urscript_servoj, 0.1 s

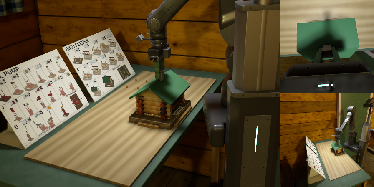R joints -84 19 116 0 45 17, 157 307 192, 0 0 -100, 92 -39 0, 27. Torso joints 443. Base. Camera -1163 256 669, 92 10 -39, 8 -100 -6
servoj([-1.4636, 0.3381, 2.0189, 0.0041, 0.7808, 0.2889])
rq_move(191)
set_torso([0.443])
set_base([0.000, 0.000, 0.0000])

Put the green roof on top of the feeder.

servoj([-1.4643, 0.3387, 2.0197, 0.0029, 0.7806, 0.2890])
rq_move(115)
set_base([0.000, 0.000, -0.0001])
